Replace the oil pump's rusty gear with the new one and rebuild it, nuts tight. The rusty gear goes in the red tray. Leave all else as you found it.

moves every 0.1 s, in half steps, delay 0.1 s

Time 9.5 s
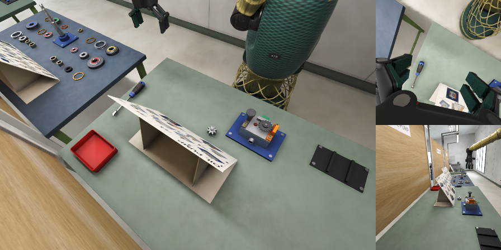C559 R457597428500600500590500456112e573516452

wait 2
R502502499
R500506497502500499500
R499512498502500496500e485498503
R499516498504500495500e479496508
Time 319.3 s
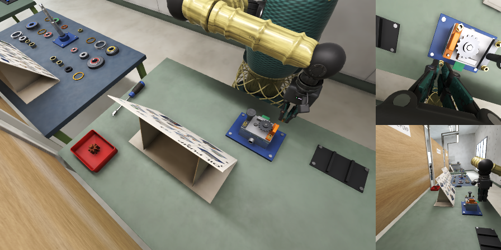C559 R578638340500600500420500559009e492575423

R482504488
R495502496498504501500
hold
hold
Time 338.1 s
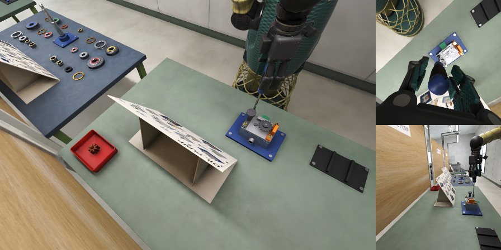C559 R552598349500600500495500400054e537516466

hold
R499502498
R499504498500492500500
R499502498500456500500
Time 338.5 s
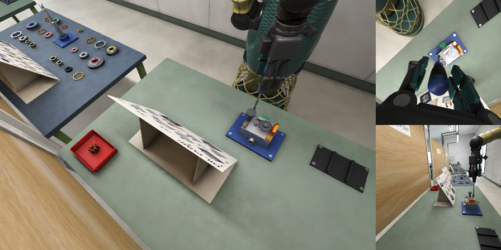C559 R553598349500600500495500400054e537516466

R500500500500416500500e431526493
R497500500500398500500
R497500500500396500500e420538489
R503498500500396500500
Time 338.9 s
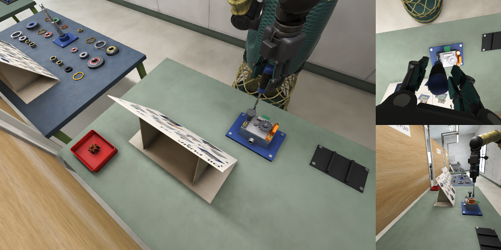C559 R552599349500600500554500416054e525521465

R503500500500396500500e427544484
R500500500500394500500
R499500498500394500500
R502500499500396500500e443546479
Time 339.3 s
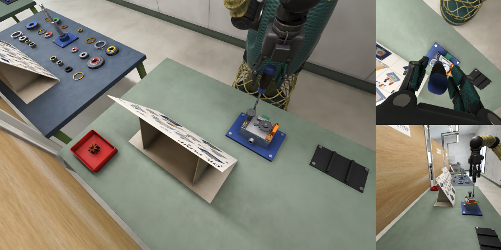C559 R552599349500600499598500480054e510530461

R503500500500396500500
R500502500500396500500e450548479
R501500502500396500500
R500500500501394502500e461546476
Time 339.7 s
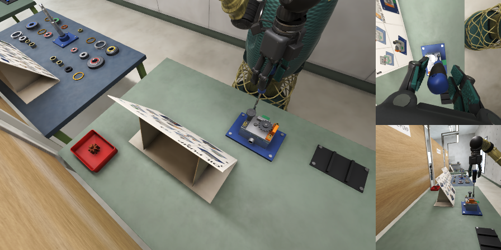C559 R552599349500600499583500555054e498540457

R502500499501394502500
R502500499500396500500e465546476
R501500502500396500500
R500500500501396502500e471544477
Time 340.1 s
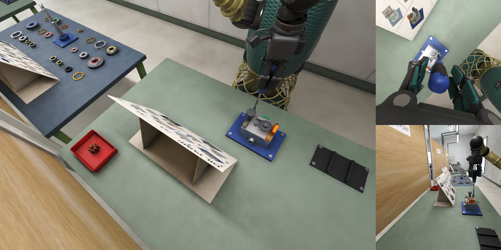C559 R552599349500600499519501598054e490549452

R502500499501402502500
R502500499502438499500
R501500502
R501500502500498500500
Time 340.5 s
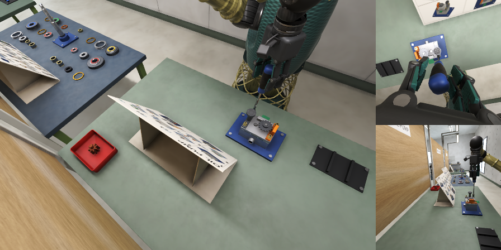C559 R552599349500600500462500593054e486557448

hold
hold
R500500500500500500460
R500498500500500500460
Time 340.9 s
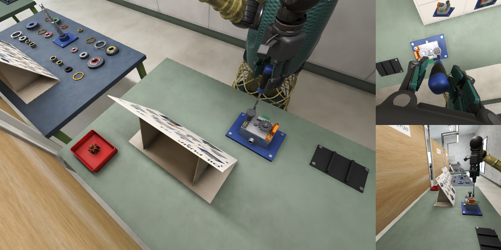C559 R552599349500600500463500593054e485557448

R500498500500500500460
R503500500500500500460
hold
hold
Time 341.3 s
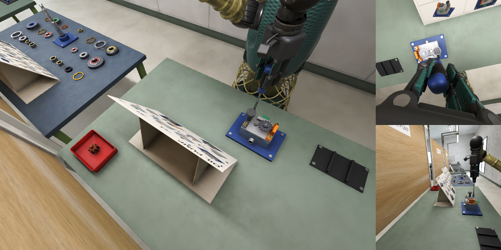C559 R552599349500600499462500593030e485557448

R500500500500508500500
R500500500500544500500e507488507
R500500500500582500500
R502502499500600500500e526460518
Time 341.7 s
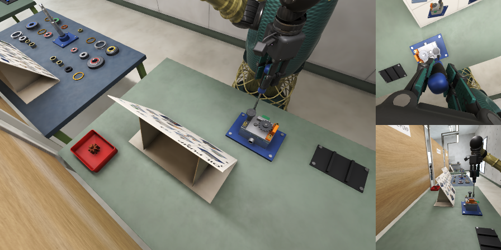C559 R552599349500600499484501599030e486556449

R503502500500604500500
R500502500500604500500e531458519
R500502500502604499500
R502502499502604499500e538458519
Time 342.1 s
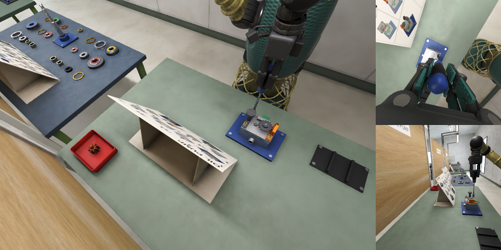C559 R552598349500600499558501581030e492547453

R503502500502604499500
R503502500502602499500e543458518
R503502500502602499500
R503502500502604499500e549458516
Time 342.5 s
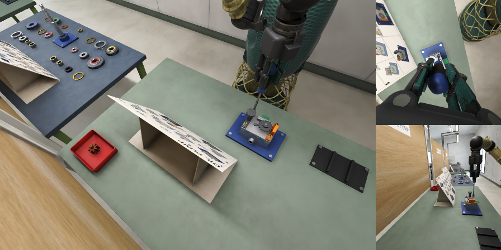C559 R552598349500600499599500517030e501537458

R503502500502604499500
R502502499502604499500e558460515
R502502499500604500500
R502502499500604500500e569460514
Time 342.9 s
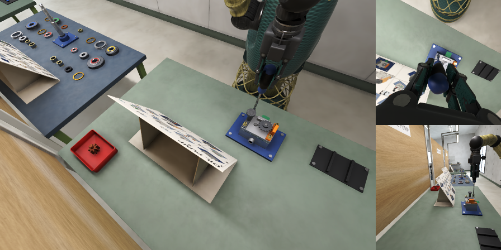C559 R552598349500600500581500442030e513528462

R502502499501604502500
R502502499501604502500e577464511
R500504500500604503500
R500504500501602502500e588468506
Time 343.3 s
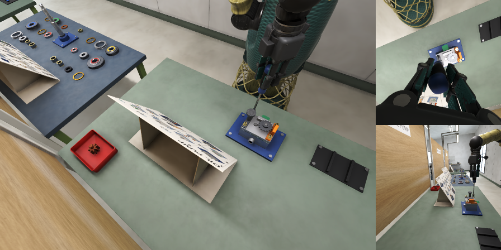C559 R552598349501600499516499401030e528519465

R500504500501602502500
R501504502502604503500e596478500
R501504502502604503500
R501504502501604502500
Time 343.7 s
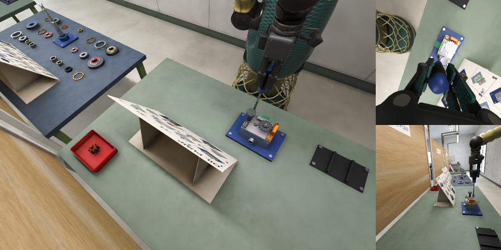C559 R552598349501600499442499419030e547513467

R503504500503604500500e601492489
R503504500504604502500
R503504500501596502500e594504484
R503504500501558502500
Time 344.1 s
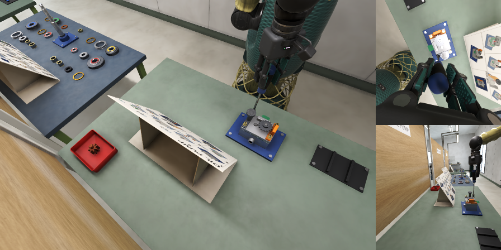C559 R552598349501600499401501483030e569511465

R503504500501520502500
R500504500
hold
R501504502501498502511
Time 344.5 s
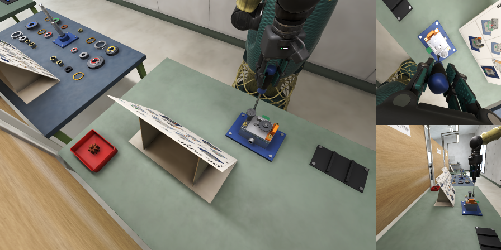C559 R552598349500600499400501501030e576512464

hold
hold
hold
R502498499500492500500
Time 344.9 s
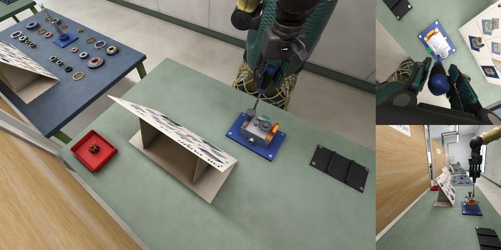C559 R552599349500600499400500501042e576512464

R502500499500452500500
R500500500500412500500e415496512
R498500501502394499500
R498500501502388499500e391506510
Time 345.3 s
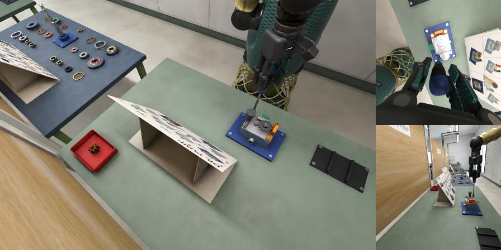C559 R552599349500600499409500457042e567512465

R502500499500388500500
R502498499500390500500e395518505
R500498500500390500500
R500500500499390498500
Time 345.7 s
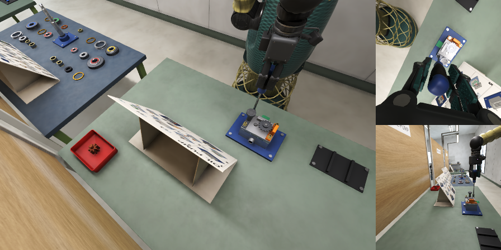C559 R553599349499600500471500404041e545514466

R503500500502390499500e404536493
R503498500502388499500
R499500498500388500500
R500500500500390500500e421542486
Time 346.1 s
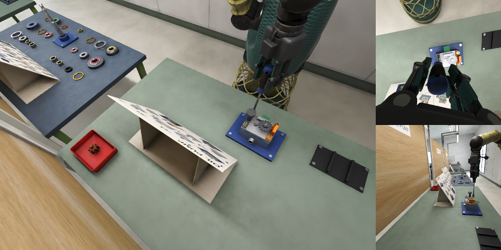C559 R552599349500600500552500415041e525521464

R501500502500390500500
R499502498502390499500e429548480
R500500500500390500500
R502500499500390500500e443548479
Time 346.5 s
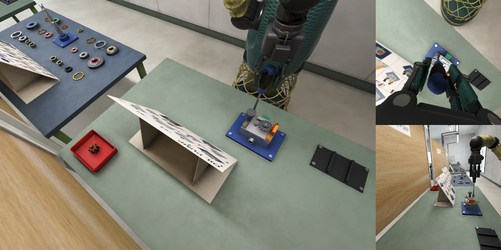C559 R552599349500600500598500481041e509531461

R503500500500388500500
R500500500500388500500e451550476
R500500500501390502500
R500500500501390502500e460550475
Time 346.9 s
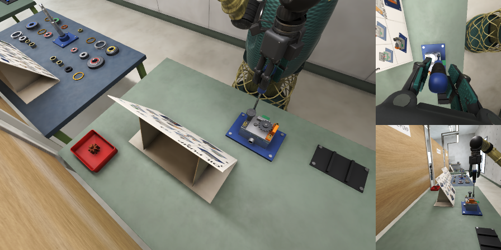C559 R552598349500600499579500561041e497541456

R503500500500390500500
R500502500502390499500e465548476
R501500502501390502500
R502500499501388502500e472546475
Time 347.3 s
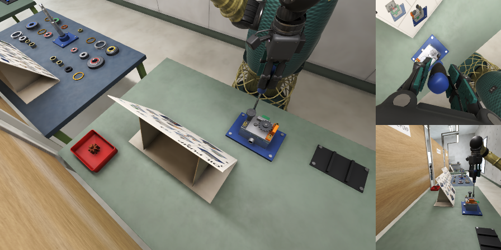C559 R552599349500600500508500600041e489551451

R502500499500388500500
R499502498500390500500e475546476
R501500502500390500500
R503500500501390502500e482544476
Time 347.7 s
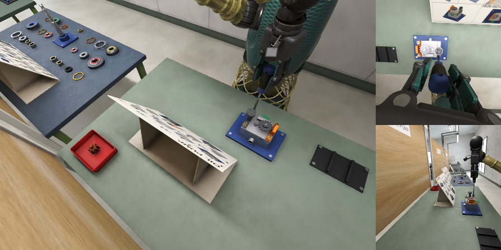C559 R552599349500600499432501573041e484561446

R502500499501392502500
R499500498500398500500e488538479
R500500500500434500500
R501500502500476500500
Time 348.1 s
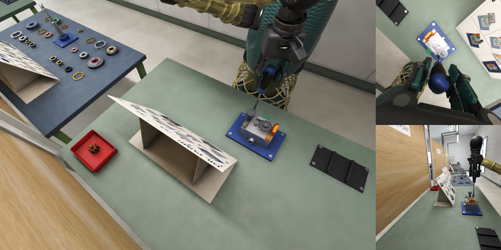C559 R552599349500600499400500505041e480569441

hold
hold
R500500500500500500460
R500500500500500500460
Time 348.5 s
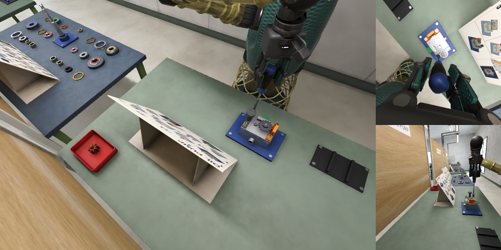C559 R552599349500600499400500500041e480570441

R500500500500500500461
hold
R500500500500506500500
R502500499500540500500
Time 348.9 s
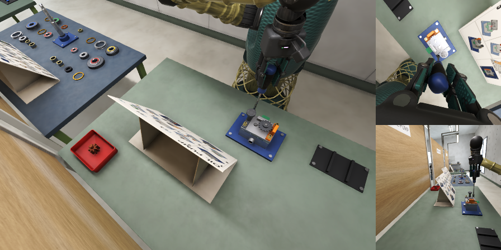C559 R552599349500600499400500501030e480570441

R502500499500580500500e511472512
R503500500500602500500
R503500500500606500500e514464519
R503500500500606500500
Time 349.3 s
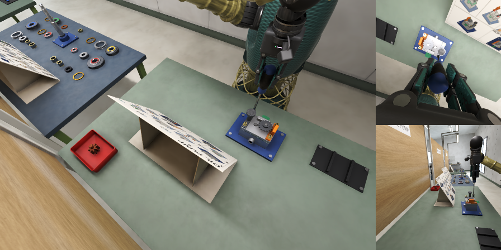C559 R552599349500600499418500557030e482565444

R502500499502608499500e520460520
R502500499499610498500
R500502500500612500500e524458522
R500502500500612500500
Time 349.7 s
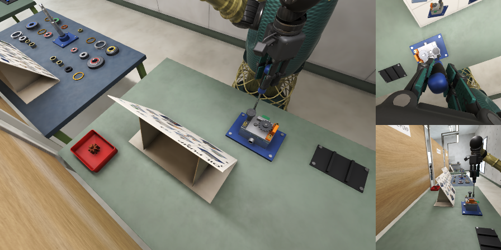C559 R552599349500600500486500599030e486556448

R502502499500610500500e528458522
R503502500500610500500
R503502500500610500500e538454522
R503502500502612499500
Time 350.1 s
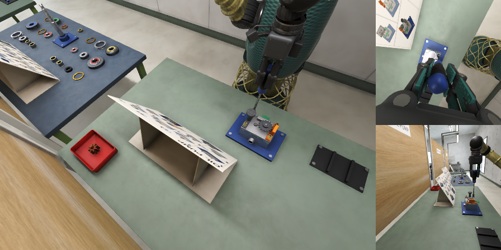C559 R552598349500600499564501577030e492546454

R500502500502612499500e543456518
R503502500502610499500
R503502500502610499500e552454517
R503502500502612499500
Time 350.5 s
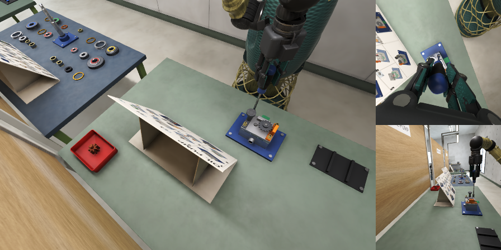C559 R552598349500600499600500503030e502536459

R502502499502610499500e561456515
R502502499502610499500
R502502499500610500500e571458516
R502502499501612502500
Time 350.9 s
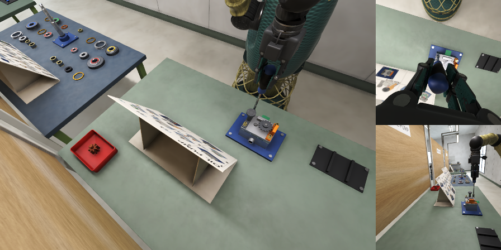C559 R552598349501600500569499428030e515526463

R502502499501612502500e583460512
R502504499501610502500
R501504502501610502500e593468506
R501504502502610503500
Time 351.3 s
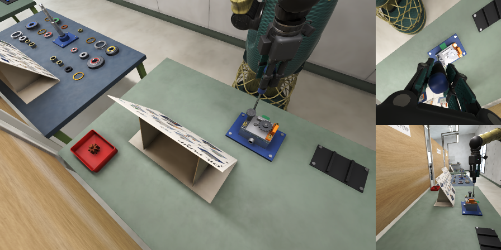C559 R552598349501600499493499400030e532518466

R501504502502610503500e604476497
R501504502504610502500
R501504502503612500500e606488490
R503504500501612502500
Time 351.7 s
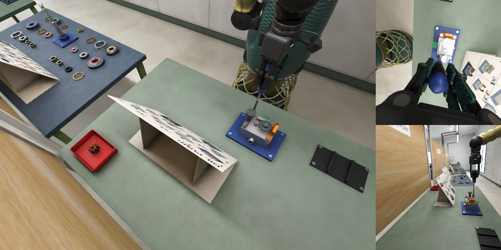C559 R552598349501600499421500439030e553512466

R503504500501608502500e607500484
R503504500502576503500
R503504500504532502500
R500504500503506500500
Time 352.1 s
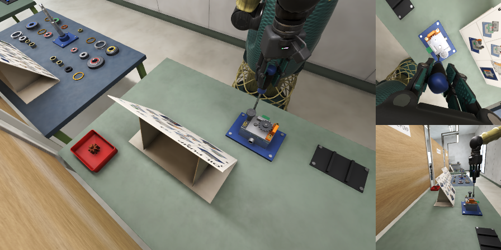C559 R552598349500600499400500500030e574512464

hold
R501504502501498502511
hold
hold
